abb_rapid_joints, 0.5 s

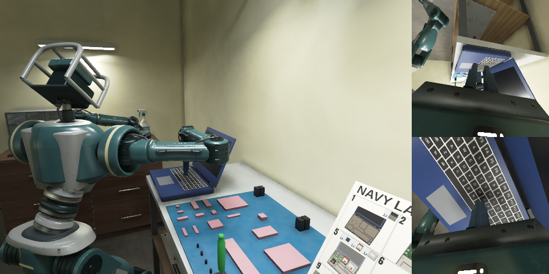R joints 91 76 -88 123 -89 82 26, 388 -299 68, 11 12 -99, 35 -93 -7, 0. L joints 102 17 -114 59 -22 70 -107, 536 -7 121, -27 -68 -69, 79 -56 25, 15. Torso joints 307. Base. Camera -634 -749 490, 93 31 -21, 32 -95 -1
T_ROB_R: MoveAbsJ [90.6,76.5,-88.3,122.6,-88.7,82.4,25.6], vmax, fine, tool0;
T_ROB_R: g_MoveTo 0.0;
T_ROB_L: MoveAbsJ [101.7,16.9,-113.6,59.3,-22.1,70.3,-106.7], vmax, fine, tool0;
T_ROB_L: g_MoveTo 14.6;
Set_torso [306.6];
Set_base [0.0,0.0,0.0];

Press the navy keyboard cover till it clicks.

T_ROB_R: MoveAbsJ [92.3,60.7,-91.2,121.7,-88.8,89.5,21.5], vmax, fine, tool0;
T_ROB_R: g_MoveTo 0.1;
T_ROB_L: MoveAbsJ [101.6,16.9,-113.7,59.4,-22.1,70.2,-106.7], vmax, fine, tool0;
Set_base [-0.1,-0.1,0.0];
